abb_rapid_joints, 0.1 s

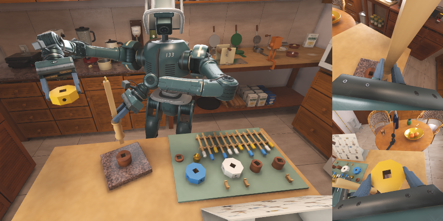R joints 109 37 -87 71 -69 59 -13, 643 -130 388, 52 57 -64, 74 -68 -1, 80. L joints 88 31 -83 107 -124 52 45, 541 -29 239, 59 -56 -58, -68 -74 2, 20. Torso joints 438. Base. Camera 996 376 655, -77 -30 -56, -35 94 -3
T_ROB_R: MoveAbsJ [109.5,37.0,-87.2,70.9,-68.9,59.2,-12.5], vmax, fine, tool0;
T_ROB_R: g_MoveTo 79.8;
T_ROB_L: MoveAbsJ [88.5,31.0,-83.4,107.1,-123.8,51.7,44.5], vmax, fine, tool0;
T_ROB_L: g_MoveTo 19.6;
Set_torso [438.4];
Set_base [0.0,0.0,0.0];

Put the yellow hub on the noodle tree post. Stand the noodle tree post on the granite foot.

T_ROB_R: MoveAbsJ [109.5,37.0,-87.2,70.9,-69.0,59.2,-12.5], vmax, fine, tool0;
T_ROB_R: g_MoveTo 69.8;
T_ROB_L: MoveAbsJ [88.2,32.5,-83.2,103.7,-120.7,49.0,39.3], vmax, fine, tool0;
T_ROB_L: g_MoveTo 0.0;
Set_base [0.1,0.0,0.0];
